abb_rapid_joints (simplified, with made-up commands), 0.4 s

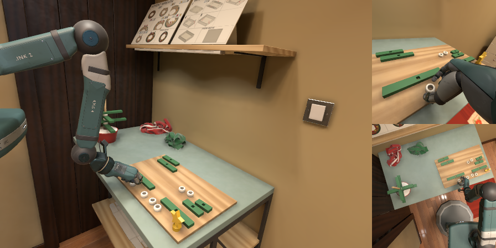R joints -5 60 132 -60 47, 494 72 34, 28 47 -84, 86 -52 0, 23, tips 15 21 124, 15 73 125, 6 44 74. Torso joints 756. Base. Camera 413 -659 520, 35 88 -30, 93 -35 8
MoveAbsJ [-4.8,60.3,132.2,-60.4,47.4], v10, fine, tool0;
g_MoveTo 22.7;
Set_thumb [15.0,20.6,124.3];
Set_index [15.0,73.1,125.1];
Set_middle [6.0,43.6,74.1];
Set_torso [755.5];
Set_base [0.0,0.0,0.0];

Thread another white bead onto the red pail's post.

MoveAbsJ [-4.7,61.7,131.4,-61.1,47.4], v20, fine, tool0;
g_MoveTo 21.9;
Set_thumb [15.0,22.9,124.3];
Set_index [15.0,71.0,125.1];
Set_middle [6.0,43.7,74.4];
